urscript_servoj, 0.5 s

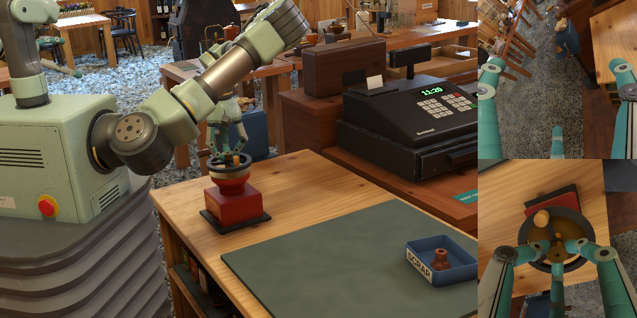R joints -51 141 48 117 -90 77 134, 435 -218 1068, 0 0 -100, 6 100 0, 23, tips 0 -20 146, 17 10 146, -17 10 146. L joints 96 68 -44 144 -130 104 -73, 419 239 1302, 82 -29 -50, -39 -91 -11, 142, tips 0 82 147, 71 -41 147, -71 -41 147. Torso joints 418. Base. Camera -832 -773 1590, 86 36 -36, 35 -93 -10
servoj([-0.8921, 2.4554, 0.8352, 2.0372, -1.5763, 1.3381, 2.3323]) # right
rq_move(214) # right
set_thumb([0.000, -0.020, 0.146]) # right
set_index([0.017, 0.010, 0.146]) # right
set_middle([-0.017, 0.010, 0.146]) # right
servoj([1.6796, 1.1810, -0.7621, 2.5120, -2.2711, 1.8214, -1.2670]) # left
rq_move(0) # left
set_thumb([0.000, 0.082, 0.147]) # left
set_index([0.071, -0.041, 0.147]) # left
set_middle([-0.071, -0.041, 0.147]) # left
set_torso([0.418])
set_base([0.000, 0.000, 0.0000])

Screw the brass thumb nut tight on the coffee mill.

servoj([-0.8839, 2.4609, 0.8236, 2.0350, -1.5650, 1.3299, 2.7668]) # right
rq_move(240) # right
set_thumb([0.000, -0.008, 0.141]) # right
set_index([0.001, 0.000, 0.138]) # right
set_middle([-0.003, -0.001, 0.138]) # right
servoj([1.6789, 1.1817, -0.7618, 2.5136, -2.2714, 1.8213, -1.2658]) # left
set_base([0.000, 0.000, -0.0004])
